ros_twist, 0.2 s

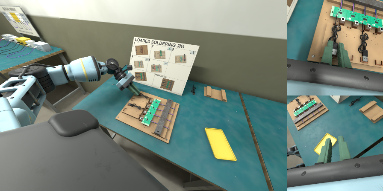R 579 -225 218, 20 74 -65, 97 -26 0, 17. L 525 329 45, 14 -74 -66, -98 -18 0, 13. Base. Head 36 45. Camera 205 48 449, 57 41 -71, 59 -81 0

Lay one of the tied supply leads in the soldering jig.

right_twist: {linear: {x: 0.000, y: 0.000, z: 0.000}, angular: {x: 0.00, y: 0.00, z: 0.00}}
right_gripper: {position: 0.017}
left_twist: {linear: {x: 0.002, y: 0.001, z: -0.014}, angular: {x: -0.02, y: -0.01, z: -0.03}}
left_gripper: {position: 0.000}
cmd_vel: {linear: {x: 0.000, y: 0.000}, angular: {z: 0.00}}
head: {pan: 0.00, tilt: 0.00}
